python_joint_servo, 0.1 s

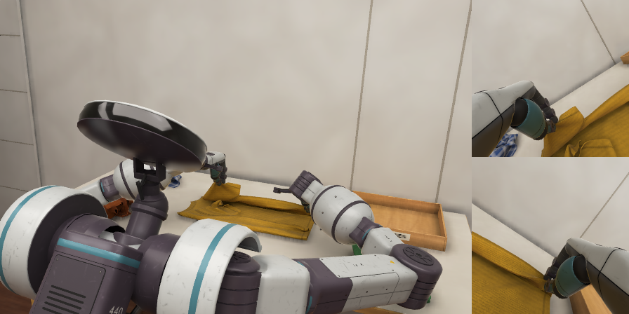R joints 112 42 -71 97 27 -60 60, 969 -155 852, 44 2 -90, 90 4 44, 0, tips 21 47 154, 30 63 155, 6 62 155. L joints 104 44 -55 110 26 -76 57, 902 181 918, 44 2 -90, -90 -4 -44, 0, tips 21 -51 153, 32 -64 155, 6 -63 154. Torso joints 233. Base. Camera -482 -473 1487, 88 37 -30, 40 -92 3
right.servo_j([1.952, 0.740, -1.245, 1.701, 0.471, -1.048, 1.054])
right.gripper.move(0.000)
right.move_thumb(0.021, 0.047, 0.154)
right.move_index(0.030, 0.063, 0.155)
right.move_middle(0.006, 0.062, 0.155)
left.servo_j([1.818, 0.771, -0.958, 1.912, 0.447, -1.325, 0.986])
left.gripper.move(0.000)
left.move_thumb(0.021, -0.051, 0.153)
left.move_index(0.032, -0.064, 0.155)
left.move_middle(0.006, -0.063, 0.154)
torso.move(0.233)
base.move(0.000, 0.000, 0.000)

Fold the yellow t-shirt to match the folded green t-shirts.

right.servo_j([1.931, 0.752, -1.242, 1.729, 0.416, -1.038, 1.087])
right.move_thumb(0.024, 0.068, 0.147)
right.move_index(0.029, 0.050, 0.150)
right.move_middle(0.006, 0.056, 0.152)
left.servo_j([1.785, 0.798, -0.967, 1.970, 0.392, -1.315, 1.031])
left.move_thumb(0.025, -0.085, 0.138)
left.move_index(0.028, -0.042, 0.144)
left.move_middle(0.007, -0.055, 0.149)
